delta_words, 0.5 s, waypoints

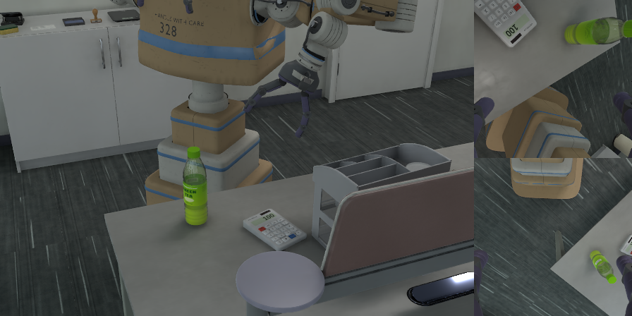R -180 334 1443, 0 100 0, 87 0 -49, 126, tips 0 -74 146, 0 74 147. L 87 554 1237, -47 88 -5, -88 -47 -1, 122, tips 0 70 146, 0 -69 147. Camera 785, 0 47 88, 100 0 0

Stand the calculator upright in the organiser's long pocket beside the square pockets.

R left 5 up 9 near 1 tipnear 1 tipright 1 L left 8 down 52 near 32 tipaway 1 ccw 9 tipright 2 open 1i500500500
